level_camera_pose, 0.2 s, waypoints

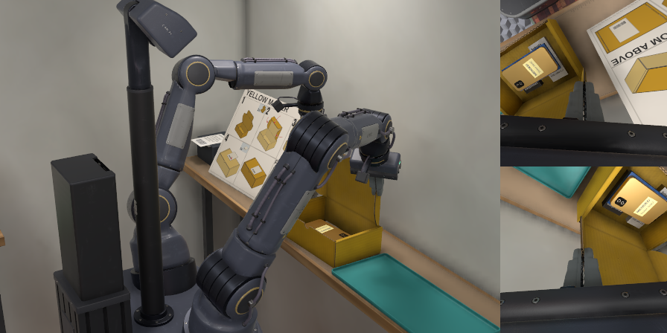R 305 746 1672, 17 89 43, -93 0 37, 2. L 156 740 1889, 1 100 1, 1 -1 100, 2. Base. Camera 939, 0 38 93, 100 1 0
R576686668517589543407500537002 L539685722501600501501499600002 B500500500

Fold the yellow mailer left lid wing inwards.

R575687669520589541410500543000 L539685721500600500494500600020
